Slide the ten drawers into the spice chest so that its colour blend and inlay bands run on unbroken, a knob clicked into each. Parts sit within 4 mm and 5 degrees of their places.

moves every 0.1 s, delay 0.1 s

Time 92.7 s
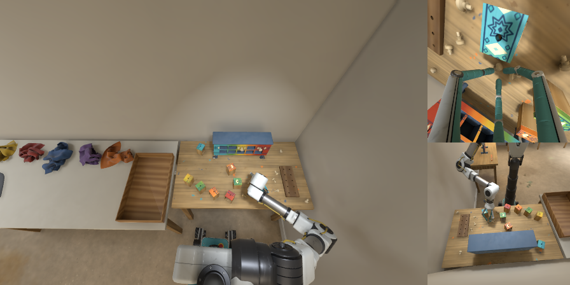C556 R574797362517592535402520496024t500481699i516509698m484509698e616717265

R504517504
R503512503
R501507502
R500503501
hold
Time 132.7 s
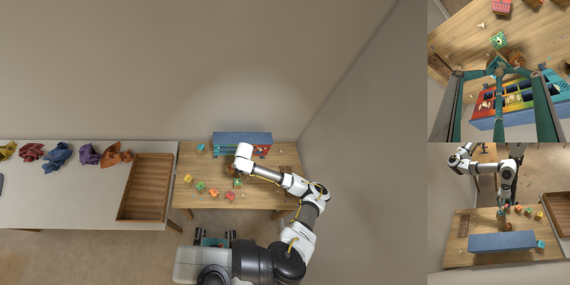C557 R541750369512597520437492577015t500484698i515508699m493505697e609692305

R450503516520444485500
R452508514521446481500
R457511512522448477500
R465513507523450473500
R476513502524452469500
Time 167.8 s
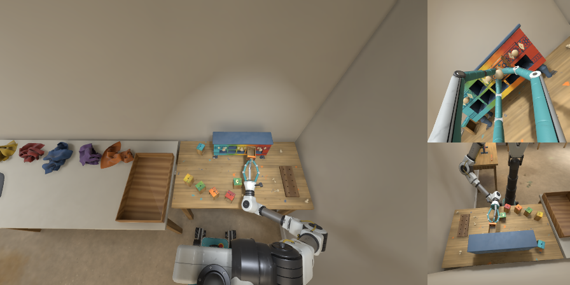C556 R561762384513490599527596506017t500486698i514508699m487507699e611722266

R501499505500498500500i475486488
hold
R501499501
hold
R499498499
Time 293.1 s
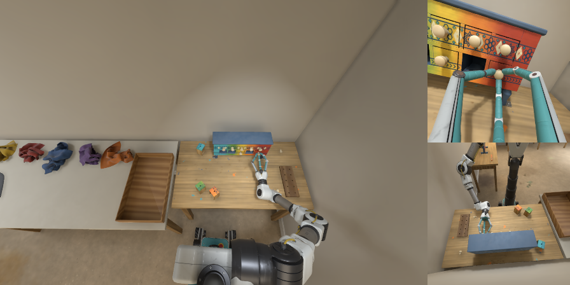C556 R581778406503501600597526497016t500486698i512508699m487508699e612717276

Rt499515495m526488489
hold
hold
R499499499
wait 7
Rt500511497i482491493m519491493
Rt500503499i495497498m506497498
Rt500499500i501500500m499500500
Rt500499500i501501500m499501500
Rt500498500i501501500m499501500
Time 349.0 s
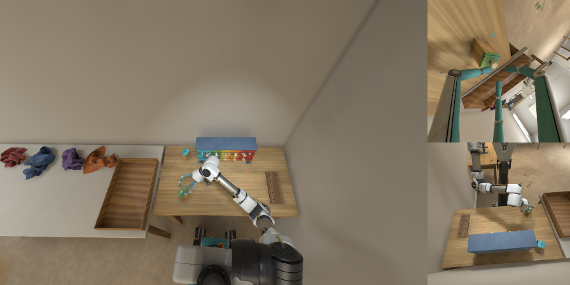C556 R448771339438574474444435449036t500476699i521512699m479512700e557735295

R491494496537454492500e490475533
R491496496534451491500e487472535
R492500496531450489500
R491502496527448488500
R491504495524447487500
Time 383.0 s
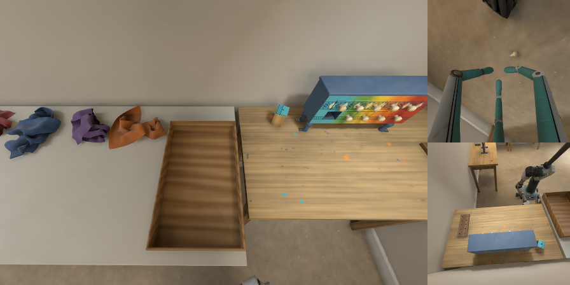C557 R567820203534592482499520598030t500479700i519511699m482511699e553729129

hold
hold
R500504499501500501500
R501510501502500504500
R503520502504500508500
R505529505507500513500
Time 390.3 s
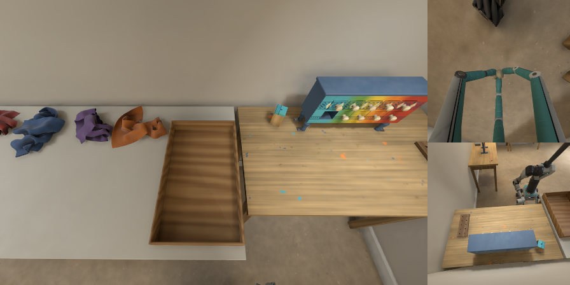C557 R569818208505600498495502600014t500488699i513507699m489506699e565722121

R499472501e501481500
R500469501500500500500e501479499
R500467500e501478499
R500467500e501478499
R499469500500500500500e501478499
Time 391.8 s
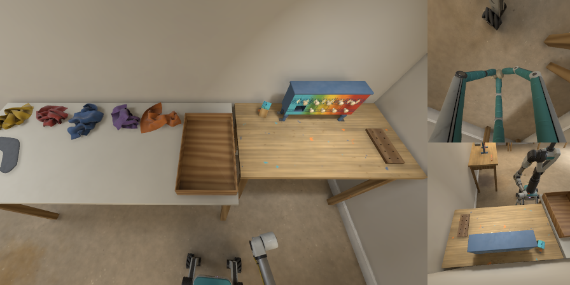C556 R573830265505600499495501600014t500488699i513507699m489506699e570742176

R500473499e500476500
R500473499e500475500
R500471499e500475500
R499472499e500475500
R500472499e500475500
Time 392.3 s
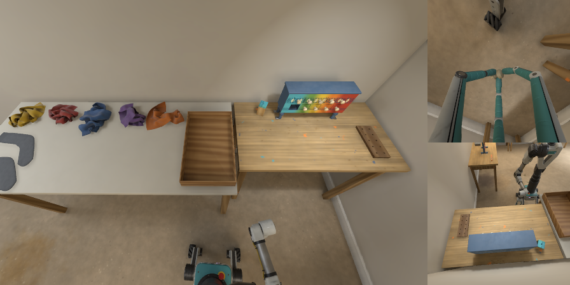C556 R574832281505600499495501600014t500488699i513507699m489506699e571744192

R500473499e500475500
R500472499e500475500
R499473499e500475500
R499474498e500475500
R499473498e501475500
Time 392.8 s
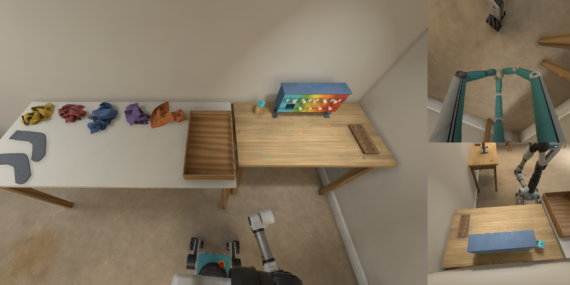C556 R576833295505600499495501600014t500488699i513507699m489506699e571746205

R499474499e501475500
R499473499e501475501
R499473499e500475501
R500473499499500500500e500475501
R499474499e500475501
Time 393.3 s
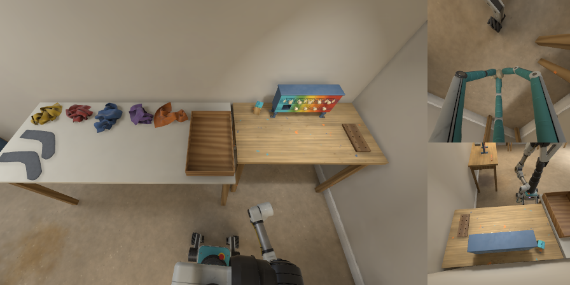C556 R576833304505600499495501600014t500488699i513507699m489506699e572747215

R499475499e500475501
R499474499t501505498i489493495m507499498e500474500
R500473498e501474499
R500473499e501474499
R500474498e501474500
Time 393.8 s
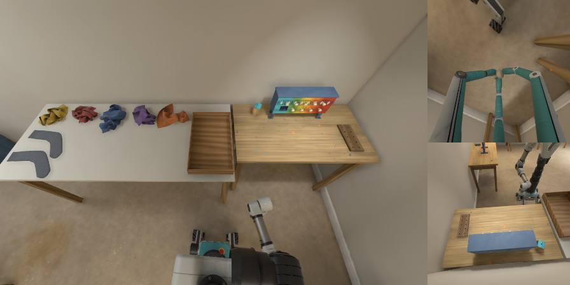C556 R577834312505600498495502600014t500488699i513507699m489507699e572747223

R499474499e500474500
R499474499e500474500
R499475499e500474500
R499478499e500474501
R499482499e500477501
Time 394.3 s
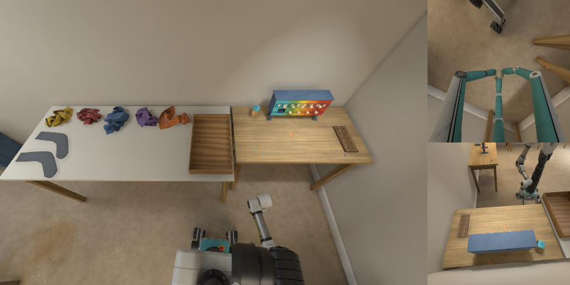C556 R577834316505600498495502600014t500488699i513507699m489507699e572747227

R499486499e501483501
R500490499e501489501
hold
hold
hold
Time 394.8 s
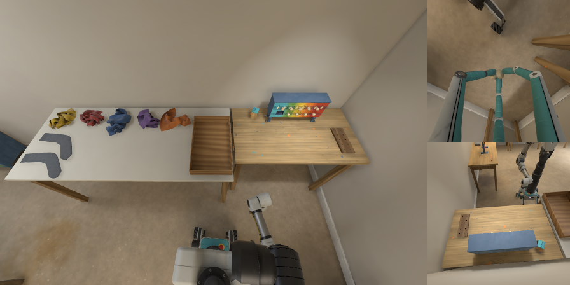C556 R577836318505600498495502600014t500488699i513507699m489507699e572747229

hold
R499494500e501496500
R499487500e501490500
R499479500e501482500
R499471499e502476500
R499467499e502473500
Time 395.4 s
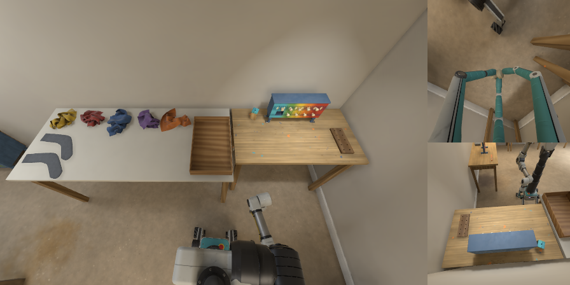C556 R577835318505600498495502600014t500488699i513507699m489507699e572747230

R499469499e502473500
R500472499e501474501
R500473499e501474501
R500473499e501474501
R499474499e501474501
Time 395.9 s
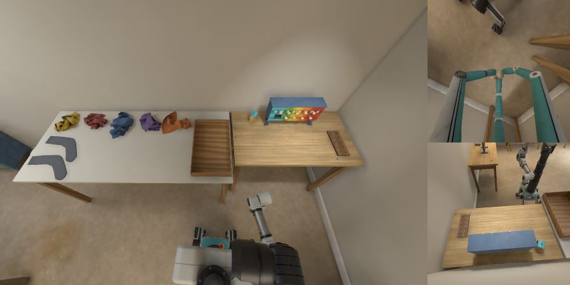C556 R577834319505600498495502600014t500488699i513507699m489507699e573747231

R499473499e501474500
R499475499e501474501
R499480499e500475502
hold
hold
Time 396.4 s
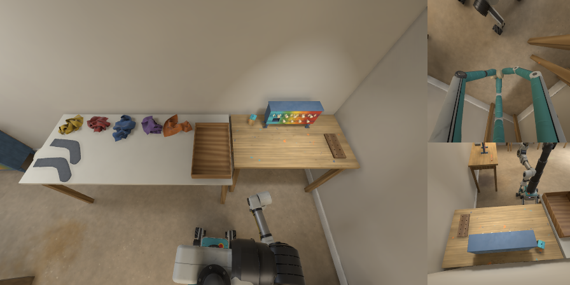C556 R577835320505600498495502600014t500488699i513507699m489507699e573747231

hold
hold
R499493503499505497500
R498487508499512494500
R496476518498524487500
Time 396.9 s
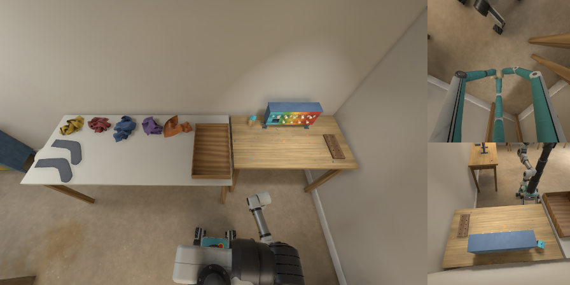C556 R577835320506600497498503600014t500488699i513507699m489507699e572747232

R495465526498535481500
R494453536500545473500
R494445542504552468500
R494440545511553465500
R494438545518550464500
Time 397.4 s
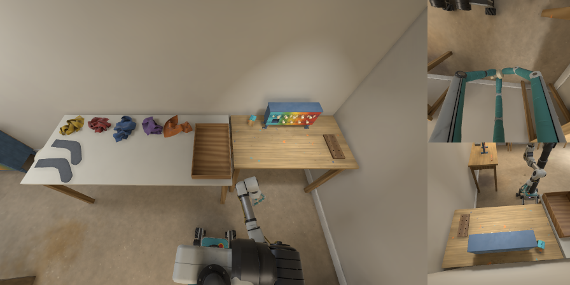C556 R578818333534593486554493584014t500488699i513507699m489507699e555751250

R495437544526545466500e455490546
R497437542534540469500
R498437540542535474500
R499438538549531479500
R500438537556527485500
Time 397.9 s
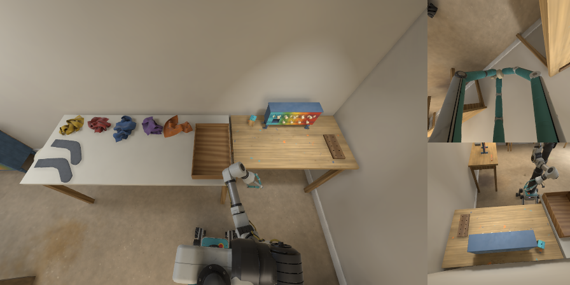C557 R580790352565576492575438521014t500488699i513507699m489507699e538747268

R500440535560524490500e494503487
R500445531559519496500e499504483
R500452527553515500500e508505484
R500465519541510502500e511505487
R500476513528506502500
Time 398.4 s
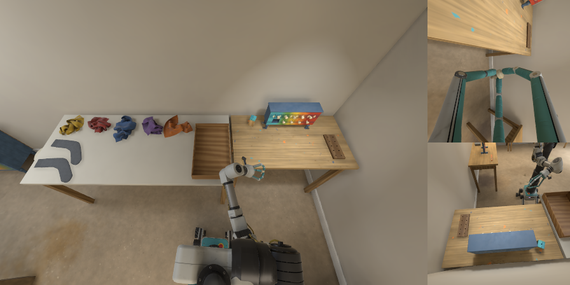C556 R581766369575561527564446445014t500488699i513507699m489507699e535748264

R500487507516503501500
hold
hold
hold
hold
hold
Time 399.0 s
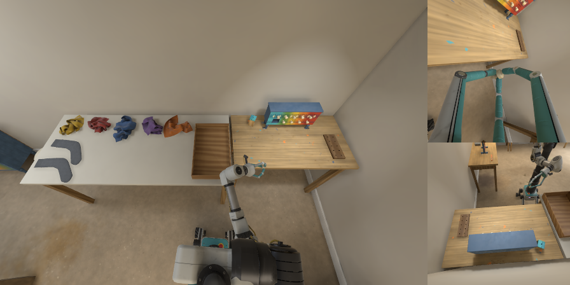C556 R581761372575555536562459433014t500488699i513507699m489507699e537749262

hold
hold
hold
R498499498
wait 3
B500499501
B503493506
B508484515
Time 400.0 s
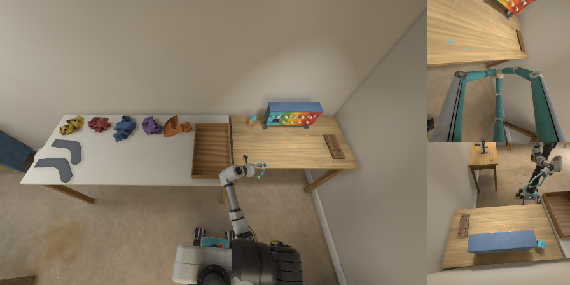C556 R581761372575555536562459433014t500488699i513507699m489507699e537749261

B514473526
B520463536
B525454544
Rt501504499i488494496m508499498 B528449549
B530446553
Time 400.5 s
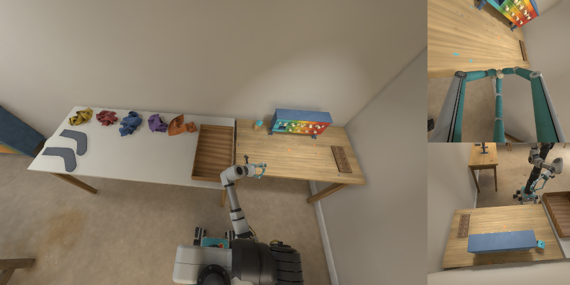C556 R584761372575555536562459433014t500488699i513507699m489507699e542749262

B531445555
B531447554
B529451551
B526456545
B521462538
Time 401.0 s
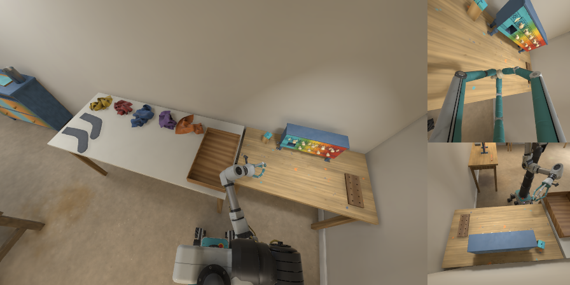C556 R580762372575556536562459433014t500488699i513508699m489507699e536749262

B515471528
B509482518
B504492508
B501493507
B501484514
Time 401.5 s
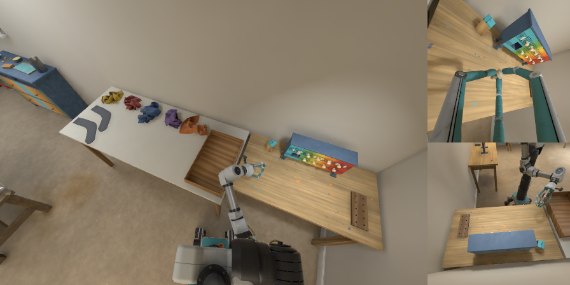C556 R577761372575556536562459433014t500488699i513508699m489507699e532749261

B502470525
B504456535
B505446543
B506441550
B507439553
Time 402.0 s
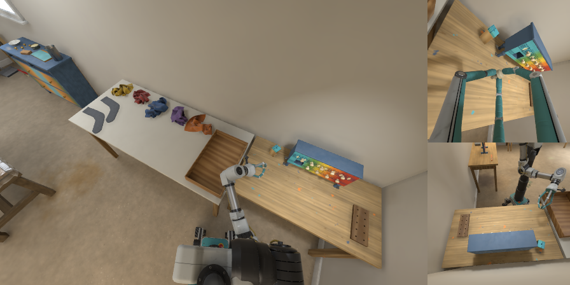C556 R585761372576555536562458433014t500488699i513508699m489507699e544749261

B507438554
B507440553
B507444550
B506450545
B504458537
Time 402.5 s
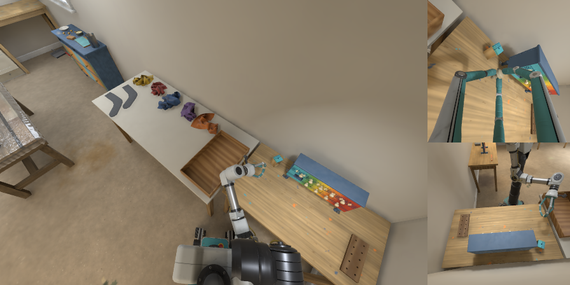C556 R580761372575556536562459433014t500488699i513508699m489507699e536749262

B503468528
B502480518
hold
hold
Rm508498497
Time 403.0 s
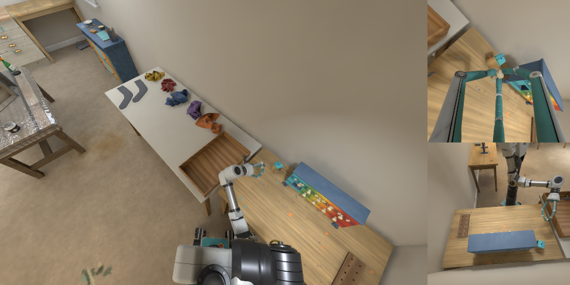C556 R577761372575556536562459433014t500488699i513508699m489507699e532748262

hold
hold
hold
hold
hold
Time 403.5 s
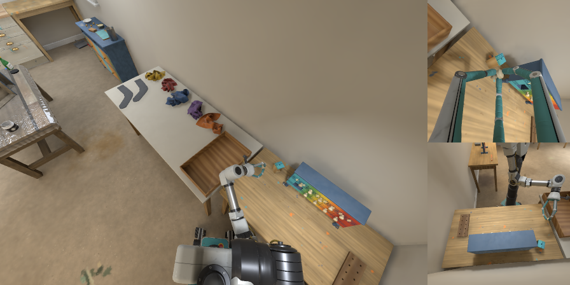C556 R581761372575555536562459433014t500488699i513508699m489507699e538749261

hold
hold
R500496500
R502493501
R509487503
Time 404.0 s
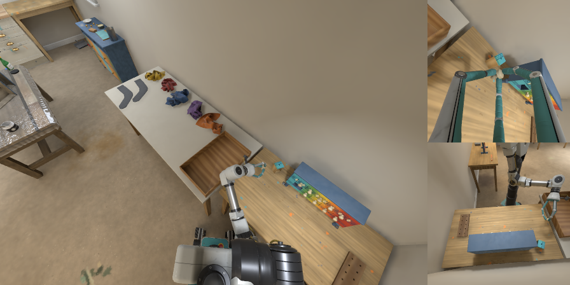C556 R581761372575555536562459433014t500488699i513508699m489507699e537749262

R518483507
R529481512
R539482516
R547491520e527496521
R552503521e531496518
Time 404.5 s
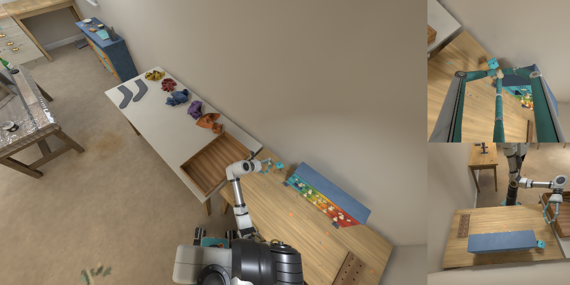C556 R592755377575556536562459433014t500488699i513508699m489507699e541748267

R553520522e533496514
R552534521e531496510
R546544519e527496507
R538546516501500500500e523496505
R527541510
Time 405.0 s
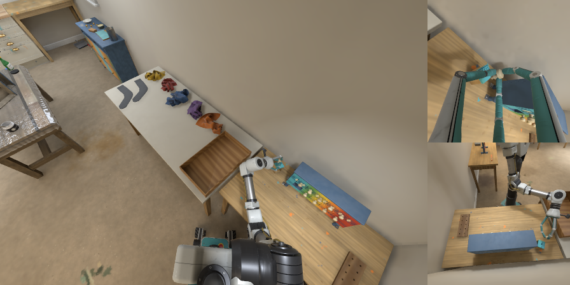C556 R614766386575555535562458433014t500488699i513508699m489507699e553746273

R516533506
R508521502
R502511500
R500504499500500500500
hold
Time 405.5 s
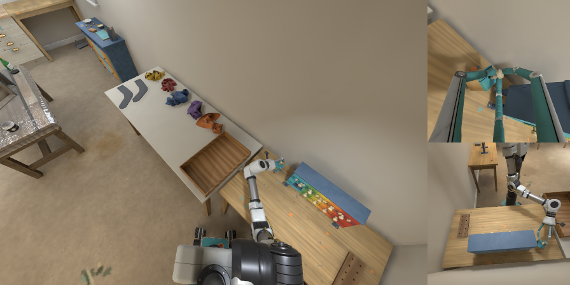C556 R620778388575555535562459433014t500488699i513508699m489507699e557745273

hold
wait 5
Rt501505498m507498498
hold
hold
R499500499
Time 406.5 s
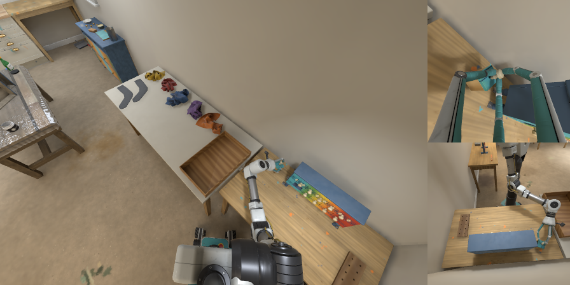C556 R620779388575555535562459433014t500488698i513508699m489507699e557745273

R499501500501500499500
R499503500
R499504500501500499500
R500504499501500499500
R500503500
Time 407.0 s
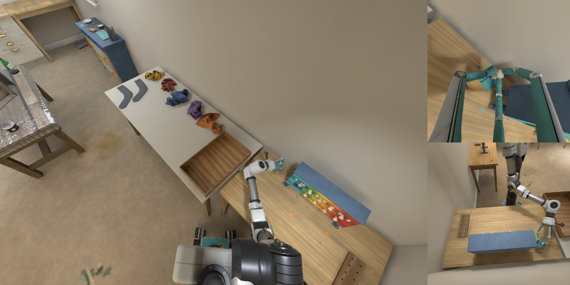C556 R620780389576555536561459433014t500488698i513508699m489507699e557745273

R501502500
R501501501
R502501500
R502500500
R501501499501500498500
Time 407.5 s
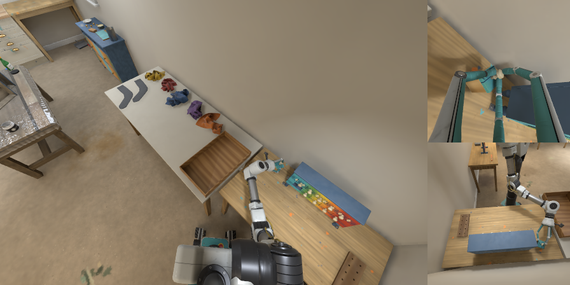C556 R621781389576554536561459432014t500488698i513508699m489507699e558745273

R499501499502501495500
R497502498504500492500
R495502498505500489500
R495503497506500488500
R495503497506500488500
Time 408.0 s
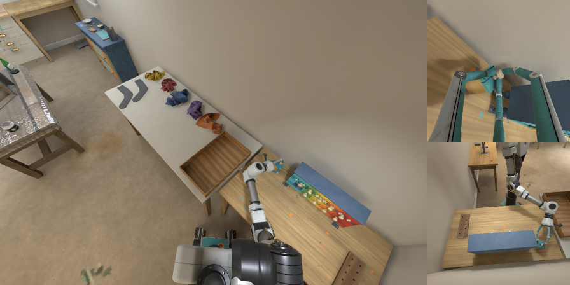C556 R621782389580546538557457431014t500488698i513508699m489507699e558746272

R496503498505500490500t501504499i489493495
R497503498
R498503499
hold
hold
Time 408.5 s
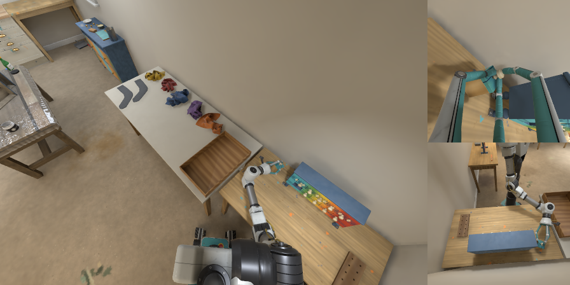C556 R620783389585533540552454428014t500488698i514508699m490507699e559746271

R499498499500500500500
hold
hold
hold
hold
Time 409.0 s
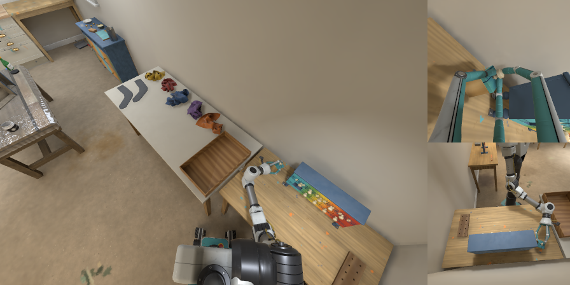C556 R620783389585533540552454428014t500488698i514508699m490507699e560746271

hold
R500500499t500501500i491496498m504499499
R500501499
Ri490495497
Rt501503499i488494495
Rt501504499i487494495m505497498
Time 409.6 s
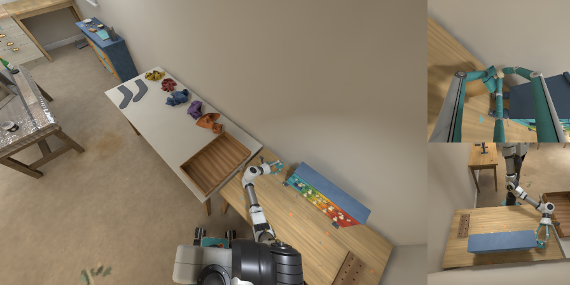C556 R620783389585533540552454428014t500488699i515508699m490507699e560746271

Rt501505499m506497498
Rt501504499
Rt501504499
Rt501504499
R499498499t501504499
R500496499
R500494499
